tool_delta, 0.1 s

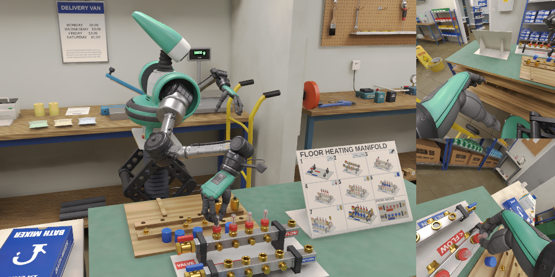R 31 576 999, 0 100 0, -79 0 -61, 6, tips 14 35 124, 24 56 126, 6 56 125, -10 42 56, -22 41 51. L 97 461 1846, -25 84 -47, -86 3 52, 96, tips 15 12 123, 21 -106 124, 4 -106 125, -13 -107 122, -28 -104 102. Base. Camera 724, 0 31 95, 100 -1 0

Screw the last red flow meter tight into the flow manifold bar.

R500500499500500499494t503508498i499496498m500498499r500500500l500500500 L500500500 B500500500
